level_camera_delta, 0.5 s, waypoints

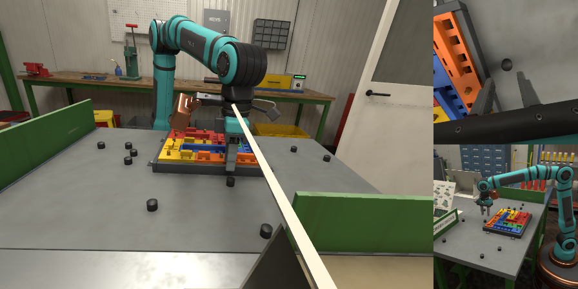R 49 236 448, -1 100 0, 4 0 -100, 37. Camera 303, 3 39 92, 100 -7 0

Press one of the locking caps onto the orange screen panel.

R508517496500500499500
